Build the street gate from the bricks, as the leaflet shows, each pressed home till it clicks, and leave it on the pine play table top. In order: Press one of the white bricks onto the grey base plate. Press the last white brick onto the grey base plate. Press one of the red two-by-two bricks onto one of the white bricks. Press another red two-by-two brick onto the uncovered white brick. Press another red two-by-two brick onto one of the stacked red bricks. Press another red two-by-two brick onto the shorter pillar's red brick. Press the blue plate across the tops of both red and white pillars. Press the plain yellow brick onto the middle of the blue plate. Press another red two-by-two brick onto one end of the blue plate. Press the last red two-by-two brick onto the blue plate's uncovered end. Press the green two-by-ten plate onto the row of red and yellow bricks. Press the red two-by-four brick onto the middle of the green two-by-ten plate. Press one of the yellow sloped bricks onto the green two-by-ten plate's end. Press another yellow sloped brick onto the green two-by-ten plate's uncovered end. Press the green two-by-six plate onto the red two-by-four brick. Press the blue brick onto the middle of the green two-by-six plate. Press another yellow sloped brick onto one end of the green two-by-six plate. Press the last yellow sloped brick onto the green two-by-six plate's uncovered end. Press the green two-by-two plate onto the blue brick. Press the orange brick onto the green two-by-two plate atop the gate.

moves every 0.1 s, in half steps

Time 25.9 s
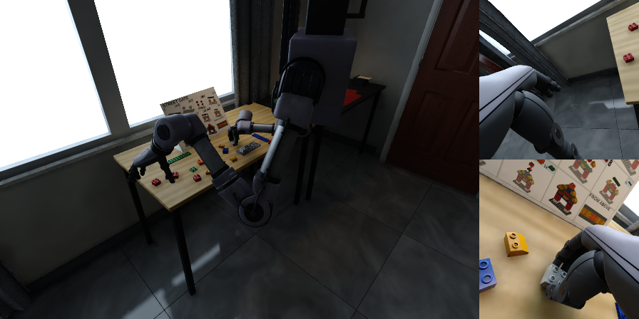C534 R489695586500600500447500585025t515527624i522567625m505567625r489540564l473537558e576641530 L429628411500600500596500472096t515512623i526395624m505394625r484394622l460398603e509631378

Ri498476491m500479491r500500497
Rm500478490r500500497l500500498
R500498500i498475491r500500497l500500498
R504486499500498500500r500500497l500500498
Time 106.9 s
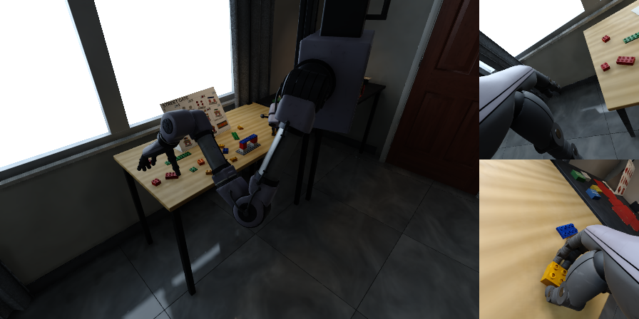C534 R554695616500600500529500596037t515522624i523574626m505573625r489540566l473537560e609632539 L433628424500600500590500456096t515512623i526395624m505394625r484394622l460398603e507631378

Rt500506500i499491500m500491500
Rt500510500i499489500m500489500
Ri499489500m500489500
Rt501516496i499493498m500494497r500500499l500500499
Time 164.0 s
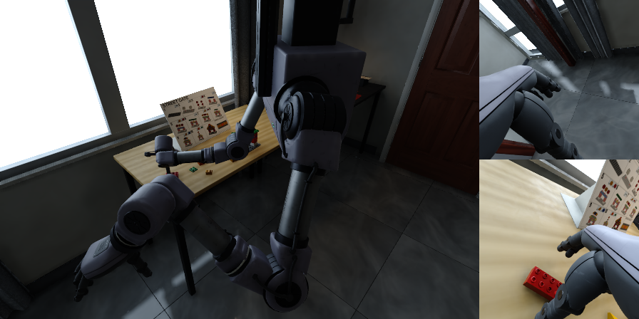C534 R410686505500600500489500599096t515493624i526603625m505604625r489540566l473537560e495636472 L433628325500600500600500507096t515512623i526395624m505394625r484394622l460398603e520631323

R500508500t500512500i499490500m500489500
R502508500t500510500i499490500m500489500
R502508500t500505500i499490500m500489500
R502506500t500506500i499490500m500489500
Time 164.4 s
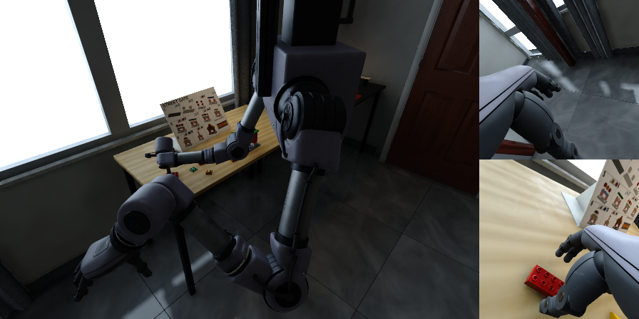C534 R411688505500600500489500599069t515507625i524591625m505591625r489540566l473537560e495636472 L433628325500600500600500507096t515512623i526395624m505394625r484394622l460398603e520631323

R500506500t500507500i500498500m500499500
Rt501522497i500493500m500494499r500501498l500501498
R500502500t500501500i500498500m500498500r500501500l500501500
Rt500503500i500496500m500495500
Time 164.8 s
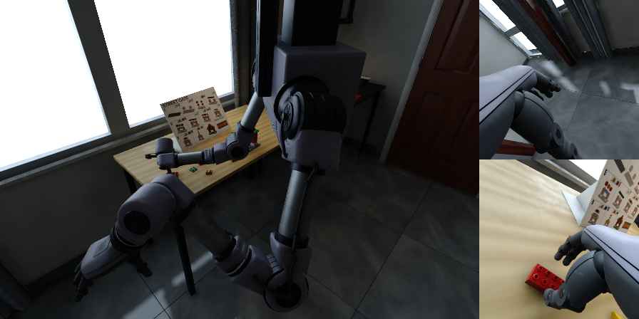C534 R411689505500600500489500599047t516521624i524583626m505584625r489541565l473538558e495636472 L433628325500600500600500507096t515512623i526395624m505394625r484394622l460398603e520631323

Rt499490501m500499500r500500501l500500501
Rt500495500
hold
R500502500t500502500i500499500m500498500
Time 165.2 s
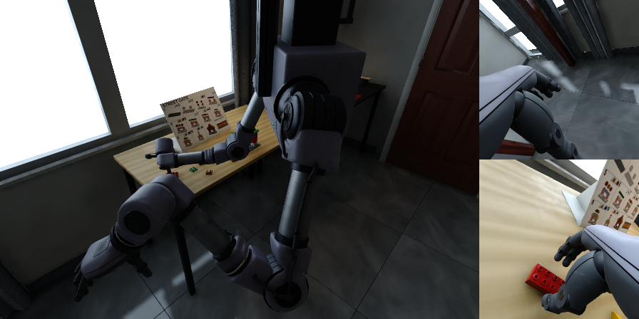C534 R411689505500600500489500599055t515512624i524582626m505583625r489541566l473538559e495636472 L433628325500600500600500507096t515512623i526395624m505394625r484394622l460398603e520631323

R500516500t500504500i500496500m500495500
R500528500500498500500t501512499i500495499r500500499l500500499
R500528500t500501500i500499500m500499500r500499500l500499500
R500524500t500501500i500498500m500498500
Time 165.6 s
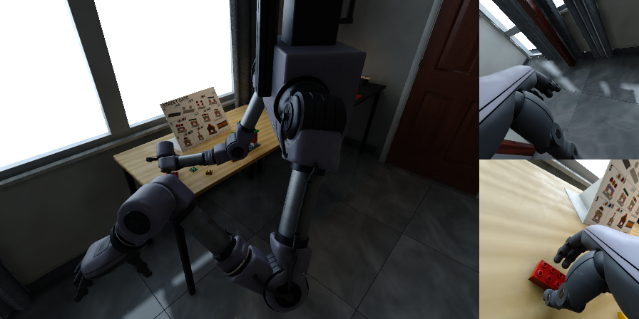C534 R411694505500600500488500599043t516520624i523578625m505578625r489540566l473538559e495636472 L433628325500600500600500507096t515512623i526395624m505394625r484394622l460398603e520631323

Rt499501500i500495500m500495500l500500501
R500504500t500507500i499491500m500491500
R500500500t500510500i499489500m500489500
Rt500510500i499489500m500489500
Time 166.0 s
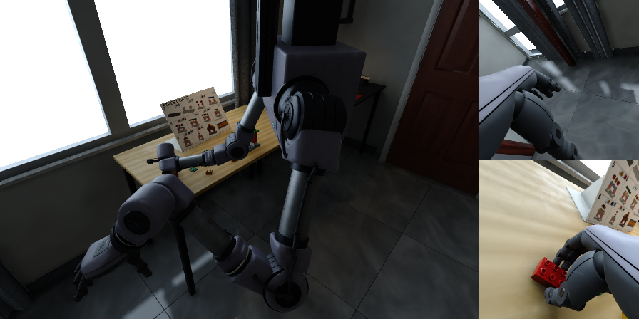C534 R411695505500600500488500599032t515523624i523571625m505570625r489540566l473538560e495636472 L433628325500600500600500507096t515512623i526395624m505394625r484394622l460398603e520631323

Rt500510500i499489500m500489500
Rt501509498i500496499m500496499l500500499
Rt503528490i499489496m500490494r500500498l500500497
Rt505543480i499482492m500483490r500500497
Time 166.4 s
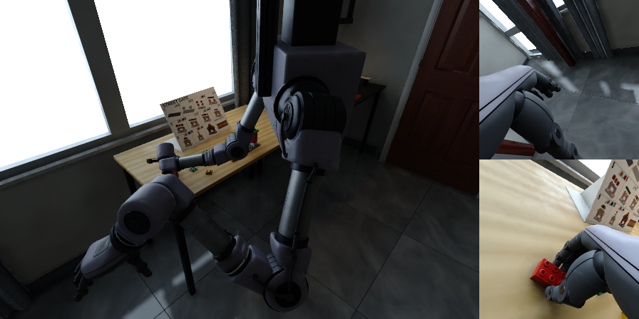C534 R411695505500600500488500599027t515525625i522567626m505567626r489540566l473538559e495636472 L433628325500600500600500507096t515512623i526395624m505394625r484394622l460398603e520631323

Rt505543479i498479492m500480490
Rt506543479i498475491m500476489r500500497l500500498
Rt506542479r500500497l500500498
R500498500l500500498
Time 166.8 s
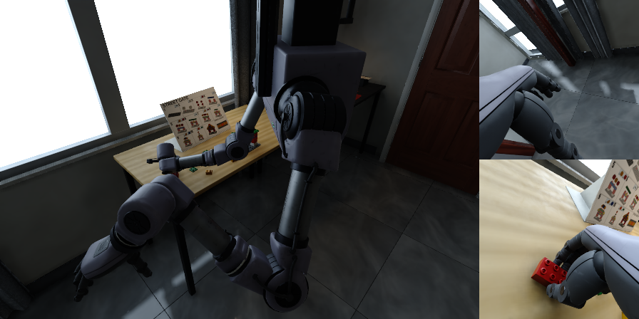C534 R411695505500600500488500599025t514527624i522567625m505567625r489540562l473538556e495636472 L433628325500600500600500507096t515512623i526395624m505394625r484394622l460398603e520631323

R502484500500496500500r500500497l500500498
R506468500500488500500
R516454504500470500500r500501497l500501498
R526448506500450500500
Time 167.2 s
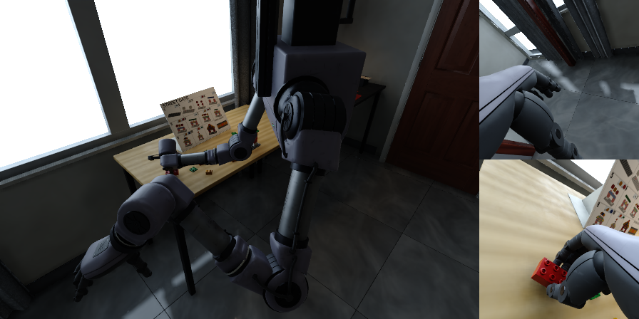C534 R412689506500600500477500597025t514527624i522567625m505567625r489540559l473538554e500638474 L433628325500600500600500507096t515512623i526395624m505394625r484394622l460398603e520631323

R535444508500436500500
R537442507500430500500t507542479r500501499l500501498
R537442509500426500500
R537446507500428500500
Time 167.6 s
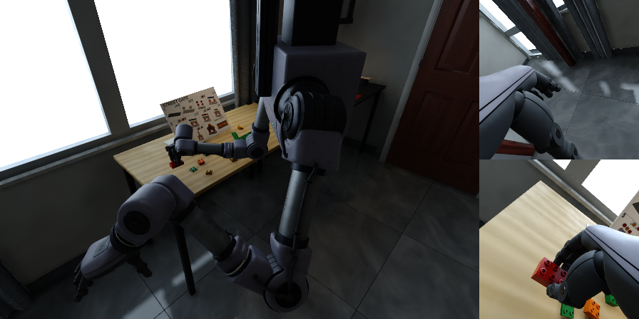C534 R420676507500600501432500573025t514527624i522567625m505567625r488541557l472539552e517642483 L433628325500600500600500507096t515512623i526395624m505394625r484394622l460398603e520631323

R535452508498432500500r500501499l500501499
R533458506498438499500
R526466504500448498500
R521476503498458500500
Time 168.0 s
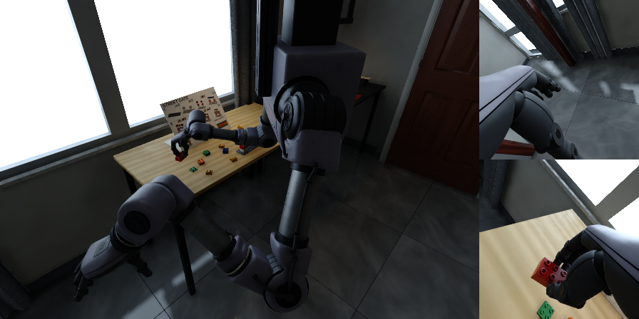C534 R427667509500600501406500535025t515527624i522567625m505567625r488542556l472540551e529638502 L433628325500600500600500507096t515512623i526395624m505394625r484394622l460398603e520631323

R515490502498472500500
R509498504498484499500
R502502500498492499500
R500500500
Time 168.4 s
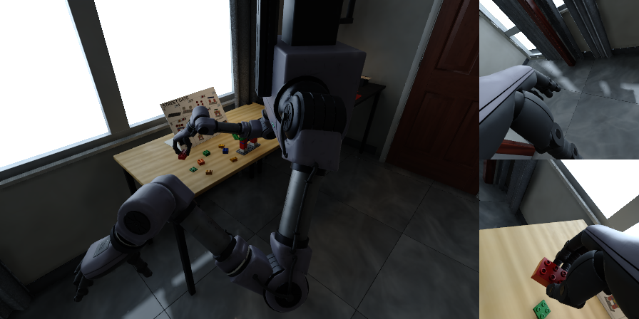C534 R429666509500600500402500521025t515527624i522567625m505567625r488542556l472540551e533634511 L433628325500600500600500507096t515512623i526395624m505394625r484394622l460398603e520631323

hold
hold
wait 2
R499500502
hold
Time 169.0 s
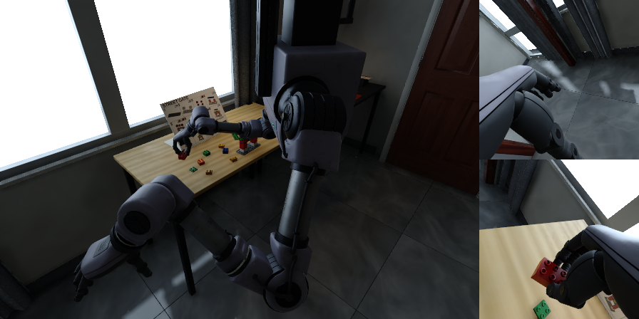C534 R429666509500600500402500521025t515527624i522567625m505567625r488542556l472540551e533634511 L433628325500600500600500507096t515512623i526395624m505394625r484394622l460398603e520631323

R500500502
hold
hold
hold
B499499496
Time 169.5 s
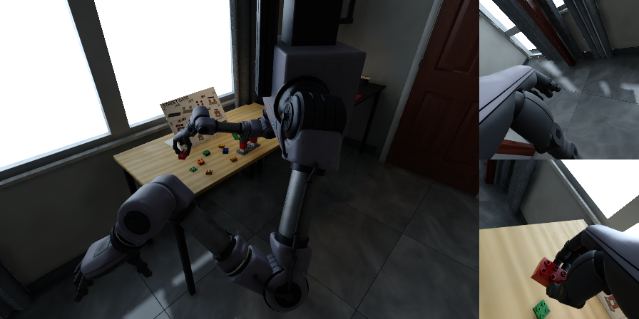C534 R429666509500600500402500521025t515527624i522567625m505567625r488542556l472540551e533633512 L433628325500600500600500507096t515512623i526395624m505394625r484394622l460398603e520631323

B497495486
B493491472
B490487459
B487483446
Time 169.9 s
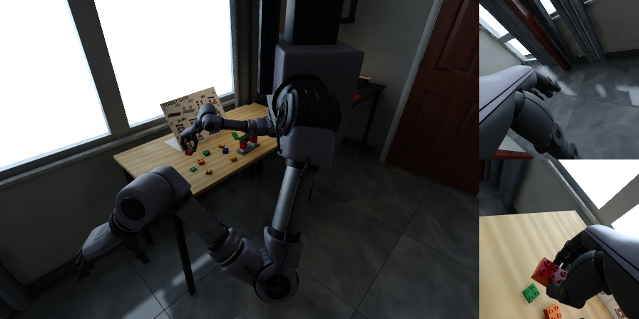C534 R439666521500600500404500528025t515527624i522567625m505567625r488542556l472540551e543633516 L428628337500600500600500499096t515512623i526395624m505394625r484394622l460398603e515631328

R500500502 B484480437
B482478431
B482478428
B482478428
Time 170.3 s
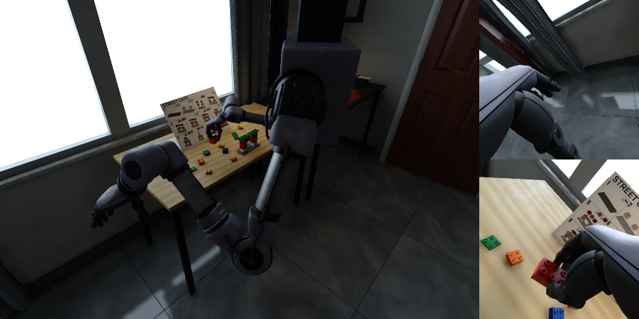C534 R469666549500600500412500547025t515527624i522567625m505567625r488542556l472540551e569633523 L422628371500600500598500479096t515512623i526395624m505394625r484394622l460398603e504632345

B483479431
Rt507543479m500477490r500501500 B485481439
B487484447
B490487459
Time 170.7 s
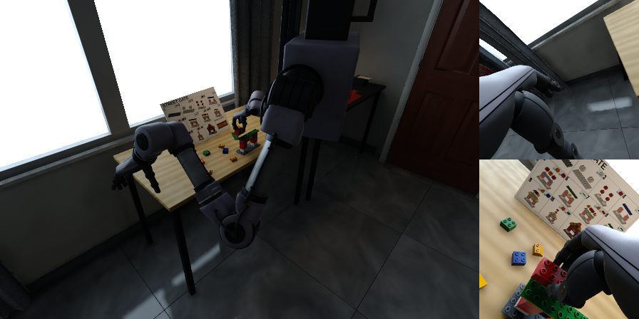C534 R501666569500600500422500563025t515527624i522567625m505567625r488543556l472540551e595633524 L421628404500600500592500461096t515512623i526395624m505394625r484394622l460398603e497632362

B493491472
B497496487
hold
hold
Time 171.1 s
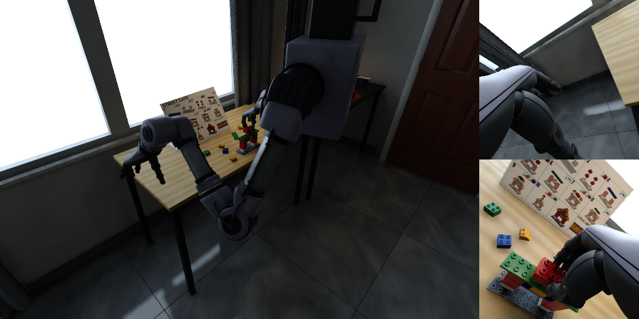C534 R511666573500600500426500567025t515527624i522567625m505567625r488543556l472540551e602633524 L422628412500600500590500456096t515512623i526395624m505394625r484394622l460398603e496632367

hold
hold
hold
hold
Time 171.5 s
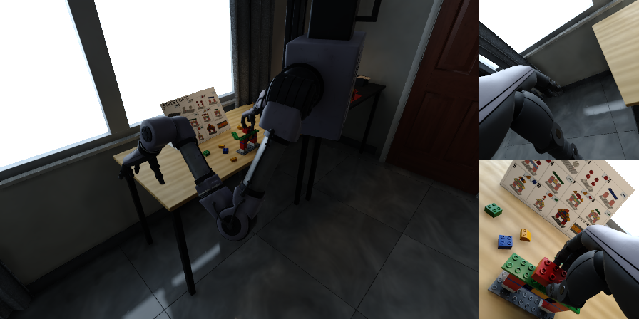C534 R510666573500600500425500567025t515527624i522567625m505567625r488543556l472540551e601633524 L422628412500600500590500457096t515512623i526395624m505394625r484394622l460398603e496631367

R501504504500496500500
R504508507500494500500
R503510505
R502510500
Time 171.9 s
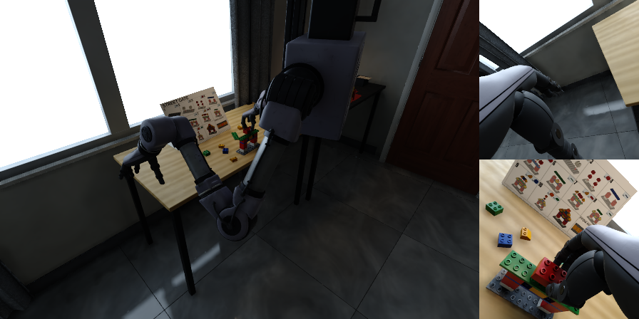C534 R511667574500600500424500565025t515527624i522567625m505567625r488543556l472540551e603633525 L422628412500600500590500457096t515512623i526395624m505394625r484394622l460398603e496631367

R500510498
R500508500
R500506500
R500508500
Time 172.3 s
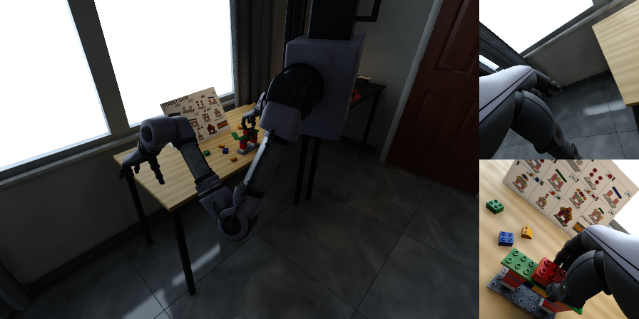C534 R511669574500600500424500565025t515527624i522567625m505567625r488543556l472540551e603633524 L422628412500600500590500457096t515512623i526395624m505394625r484394622l460398603e496631367

R500508500
hold
R500504500
R500508500
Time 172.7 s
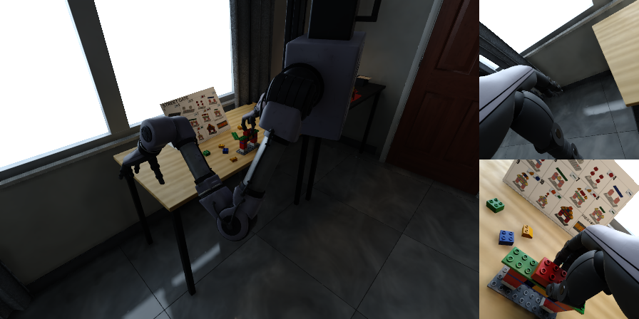C534 R511670574500600500424500565025t515527624i522567625m505567625r488543556l472540551e602633523 L422628412500600500590500457096t515512623i526395624m505394625r484394622l460398603e496631367

R502510500
R504514499
R505518497
R507524496498500500500
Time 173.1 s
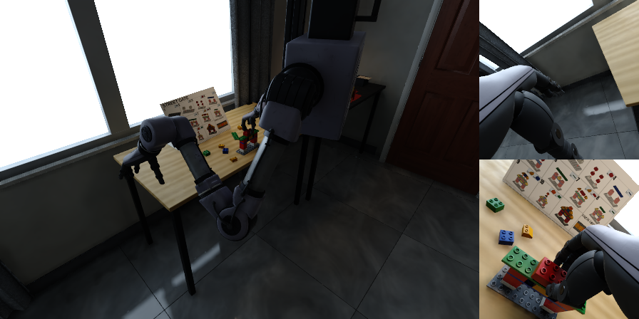C534 R511671574500600500424499565025t515527624i522567625m505567625r488543556l472540551e603633523 L422628412500600500590500457096t515512623i526395624m505394625r484394622l460398603e496631367

R507526496
R509528496t505543478
hold
hold
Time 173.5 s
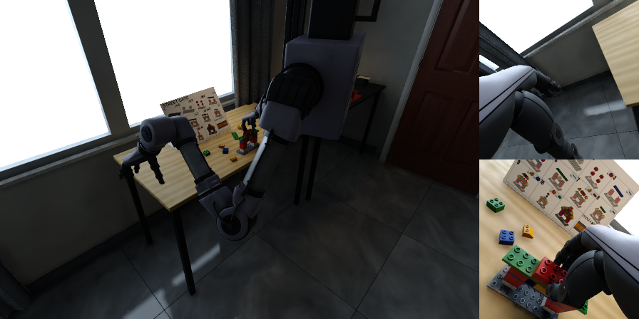C534 R511672574498600500423499564025t515527624i522567625m505567625r488543556l472540551e604633523 L422628412500600500590500457096t515512623i526395624m505394625r484394622l460398603e496631367

R503510497
R500498500t504534486i499482494m500483493
R500498500t501512497i499493498m500494498
R500498500t500499500i500501500m500499500
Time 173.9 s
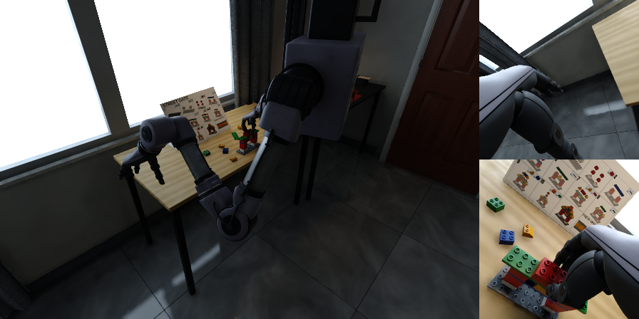C534 R511671574499600499424500565026t515526624i522567625m505567625r488543556l472540551e603633523 L422628412500600500590500457096t515512623i526395624m505394625r484394622l460398603e496632367

Rm500501500
Ri500501500
Rt500501500i500501500m500501500
Rt500499500i500503500m500503500
Rt501494500i501507500m500507500r500499503l500499502
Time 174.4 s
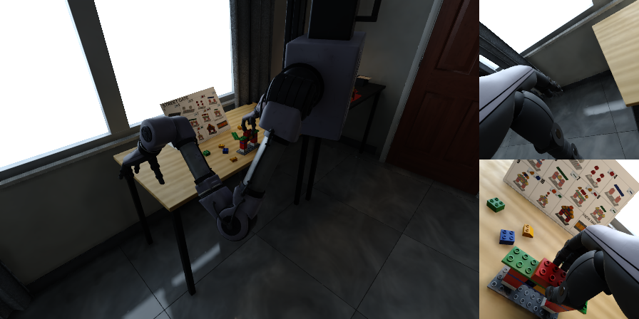C534 R511671574500600499424500565031t515523625i522570625m505569626r488543556l472540551e603633523 L422628412500600500590500457096t515512623i526395624m505394625r484394622l460398603e496631367

Rt501491500i501508500m500509500r500498506l500499504
Rt500494500i501505500m500506500r500497507l500499504
Rm500502500r500498506l500499505
Rt499501500r500499504l500499504
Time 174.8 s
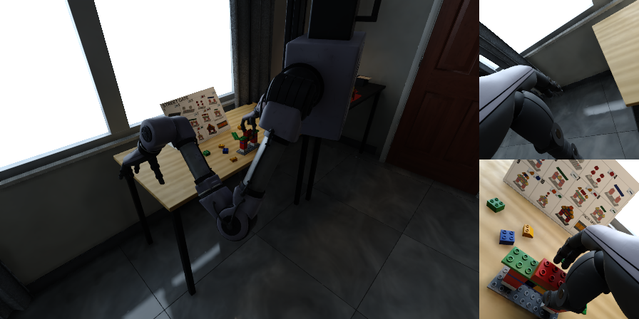C534 R511671574499600499424500565046t515516625i523577626m505577626r489540563l473539555e603633523 L422628412500600500590500457096t515512623i526395624m505394625r484394622l460398603e496631367

R500498500t500499500i500501500m500501500l500499504
R500484500t500496500i500504500m500504500r500500502
R496464501500498500500t500495500i501505500m500505500r500500501
R478440503500492500500
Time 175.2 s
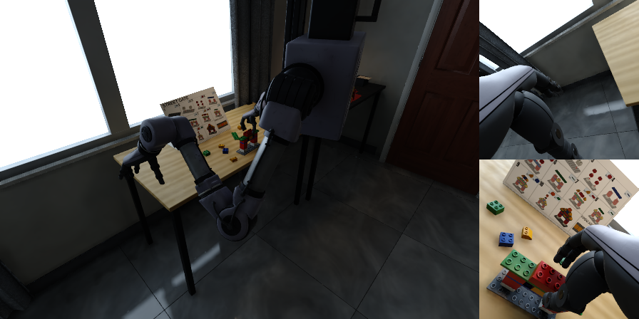C534 R511667574499600499423500564051t515514625i523580626m505580626r489540566l473538559e603632526 L422628412500600500590500457096t515512623i526395624m505394625r484394622l460398603e496631367

R454430505500484500500
R420470510500474500500t500499500i500501500
R396520512500464500500
R389556509500462500500
